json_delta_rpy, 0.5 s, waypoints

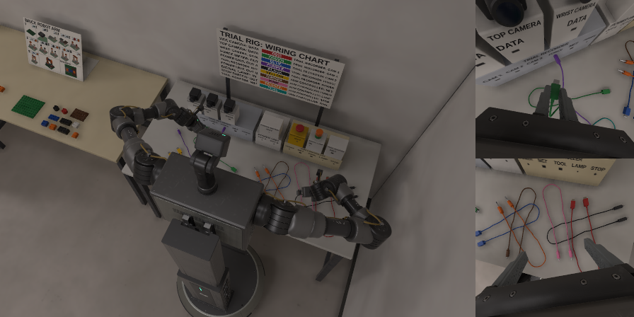R 391 -341 209, 33 16 -93, 42 -91 0, 110. L 561 291 167, 39 -31 -86, -62 -78 0, 17. Base. Camera -400 -304 1874, 44 19 -88, 37 -93 -1

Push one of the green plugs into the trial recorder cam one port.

{"right": {"position": {"x": -0.1, "y": -0.2, "z": -0.3}}, "left": {"position": {"x": 33.0, "y": 103.9, "z": -72.4}, "rotation": {"roll": 0.3, "pitch": -0.3, "yaw": 30.5}, "grip": 0.00}, "base": {"forward": 0.1, "left": 0.0, "turn_left": 0.0}}
